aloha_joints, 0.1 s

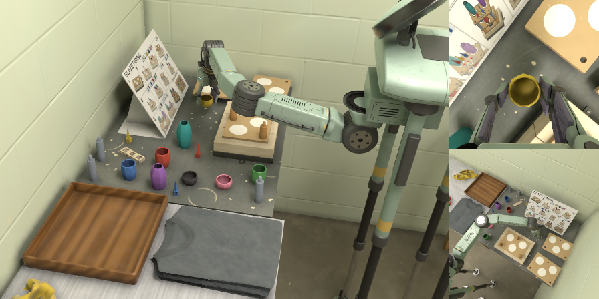R joints -4 100 94 71 83 78 -16, 790 -370 83, 14 -17 -98, -78 -63 0, 55. Torso joints 619. Base. Camera 427 1415 1158, 13 -80 -59, -98 -18 3
[-0.064, 1.749, 1.640, 1.234, 1.442, 1.358, -0.283, 0.46, 0.619, 0.000, 0.000, 0.000]

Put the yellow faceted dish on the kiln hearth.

[-0.104, 1.818, 1.583, 1.327, 1.388, 1.419, -0.282, 0.38, 0.619, 0.000, 0.000, 0.000]
